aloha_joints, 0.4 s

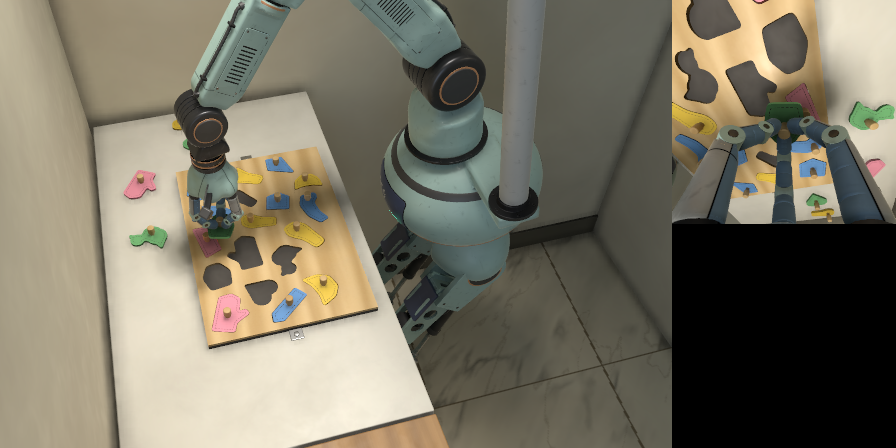R joints -8 24 114 -3 35 56, 421 58 74, -1 -1 -100, 70 -71 0, 8, tips 0 -12 146, 11 6 146, -10 6 146. Torso joints 268. Base. Camera 462 1026 1103, -18 -65 -74, -96 27 0
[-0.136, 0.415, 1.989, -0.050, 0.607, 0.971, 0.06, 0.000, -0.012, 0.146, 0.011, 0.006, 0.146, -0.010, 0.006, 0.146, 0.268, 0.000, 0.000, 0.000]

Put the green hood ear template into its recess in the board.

[-0.286, 0.532, 1.851, -0.075, 0.628, 0.751, 0.00, 0.000, -0.002, 0.141, -0.001, -0.001, 0.138, 0.003, -0.002, 0.138, 0.268, 0.000, 0.000, 0.000]
